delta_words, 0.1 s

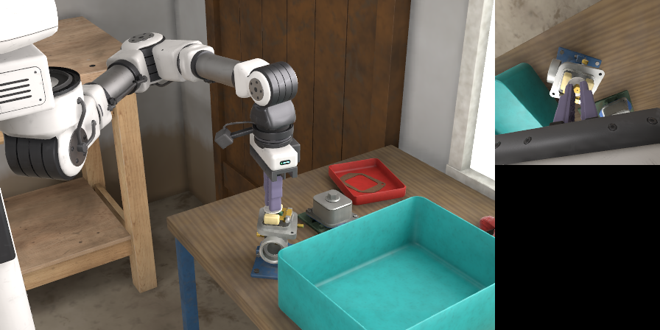R 29 626 1045, -1 100 1, -33 -1 94, 10. Base. Camera 758, -1 47 88, 100 3 0

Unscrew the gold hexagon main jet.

R up 1 ccw 14 close 10 B500500500
